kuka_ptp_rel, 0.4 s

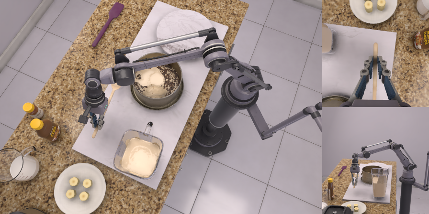R joints 11 40 99 22 79 116, 635 -34 101, 26 32 -91, 78 -63 0, 11. Camera 484 276 1023, -11 -30 -95, -94 34 0

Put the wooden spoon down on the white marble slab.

PTP_REL {A1 -1.05, A2 4.57, A3 5.18, A4 -1.14, A5 -2.15, A6 5.93}
GRIP(0.0)
